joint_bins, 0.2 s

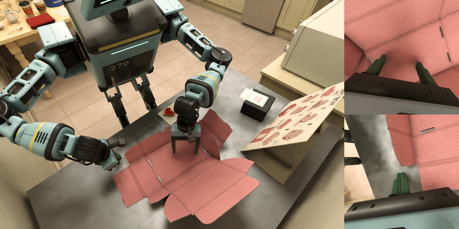R joints 110 56 -93 103 105 -76 -49, 465 -242 831, -19 33 -93, 98 5 -18, 0. L joints 105 15 -82 83 67 -78 32, 588 6 835, 24 -17 -96, -57 -82 0, 80. Torso joints 376. Base. Camera 913 -232 1555, -55 31 -77, 52 85 -3

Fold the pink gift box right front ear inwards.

128 124 129 125 128 128 128 11 123 128 126 127 123 132 130 186 128 128 128 128
